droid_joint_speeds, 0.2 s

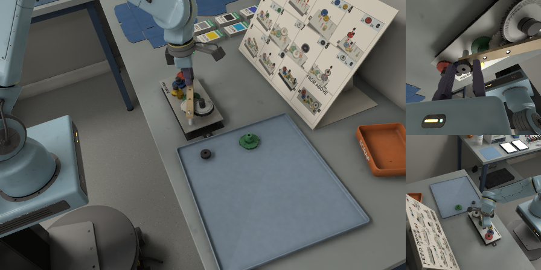R joints -34 36 -51 104 15 65 157, 548 -7 85, 0 0 -100, -43 -90 0, 33. Torso joints 404. Base. Camera 396 -674 589, 16 67 -73, 92 -36 -12

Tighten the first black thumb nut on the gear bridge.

[0.00, 0.00, 0.00, 0.00, 0.00, 0.00, 0.00, 0.54, 0.000, 0.000, 0.000, 0.00]
